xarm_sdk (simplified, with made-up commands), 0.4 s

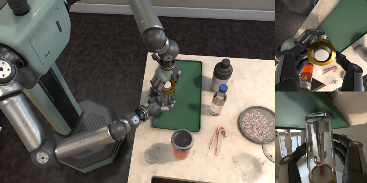R 615 62 80, 32 88 -34, -94 34 0, 66, tips 0 -45 145, 23 38 147, 0 38 147, -23 38 147. L 620 62 174, 0 0 -100, 59 81 0, 71, tips 0 46 145, 23 -38 147, 0 -43 147, -23 -35 146. Camera 823 -532 1160, -27 45 -85, 91 40 -7
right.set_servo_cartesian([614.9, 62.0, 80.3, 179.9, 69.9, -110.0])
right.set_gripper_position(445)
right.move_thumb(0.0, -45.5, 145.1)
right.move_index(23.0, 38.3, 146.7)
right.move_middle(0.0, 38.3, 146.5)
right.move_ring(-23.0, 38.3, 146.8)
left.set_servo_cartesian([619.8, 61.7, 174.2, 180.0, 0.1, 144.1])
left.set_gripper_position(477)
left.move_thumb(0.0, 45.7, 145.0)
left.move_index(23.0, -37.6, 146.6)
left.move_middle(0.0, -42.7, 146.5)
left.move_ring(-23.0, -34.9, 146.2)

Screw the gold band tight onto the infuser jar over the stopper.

right.set_servo_cartesian([615.0, 62.3, 80.3, 179.6, 70.0, -110.2])
right.set_gripper_position(344)
right.move_thumb(0.0, -17.5, 140.1)
right.move_index(23.0, 22.1, 144.6)
right.move_middle(0.0, 20.1, 143.5)
right.move_ring(-23.0, 22.1, 144.6)
left.set_servo_cartesian([620.1, 61.2, 172.7, 179.9, 0.1, 144.1])
left.set_gripper_position(378)
left.move_thumb(0.0, 28.9, 143.3)
left.move_index(23.0, -27.8, 145.4)
left.move_middle(0.0, -27.6, 145.2)
left.move_ring(-23.0, -29.9, 145.6)
